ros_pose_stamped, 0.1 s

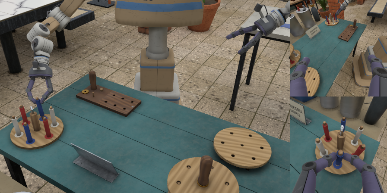R 512 -476 101, 75 5 -66, 6 -100 0, 10, tips 0 -11 145, 0 16 146. L 432 278 318, 8 -82 -56, -100 -6 -5, 126, tips 0 75 146, 0 -74 147. Base. Camera 1457 -38 776, -82 -2 -57, -2 100 0
right_pose: {position: {x: 0.5117, y: -0.4763, z: 0.1015}, orientation: {x: -0.910, y: -0.028, z: -0.414, w: 0.015}}
right_gripper: {position: 0.0099}
right_thumb: {thumb_x: 0.0000, thumb_y: -0.0105, thumb_z: 0.1451}
right_index: {index_x: 0.0000, index_y: 0.0160, index_z: 0.1459}
left_pose: {position: {x: 0.4322, y: 0.2784, z: 0.3183}, orientation: {x: 0.636, y: -0.615, z: 0.355, w: 0.304}}
left_gripper: {position: 0.1261}
left_thumb: {thumb_x: 0.0000, thumb_y: 0.0746, thumb_z: 0.1460}
left_index: {index_x: 0.0000, index_y: -0.0741, index_z: 0.1465}
base: {forward: 0.0000, left: 0.0000, turn_left: 0.000}

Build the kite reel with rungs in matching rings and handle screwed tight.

right_pose: {position: {x: 0.5108, y: -0.4752, z: 0.1009}, orientation: {x: -0.910, y: -0.028, z: -0.413, w: 0.014}}
right_gripper: {position: 0.0000}
right_thumb: {thumb_x: 0.0000, thumb_y: 0.0097, thumb_z: 0.1342}
right_index: {index_x: 0.0000, index_y: -0.0165, index_z: 0.1283}
left_pose: {position: {x: 0.4324, y: 0.2783, z: 0.3182}, orientation: {x: 0.636, y: -0.615, z: 0.355, w: 0.304}}
base: {forward: 0.0000, left: -0.0001, turn_left: 0.000}
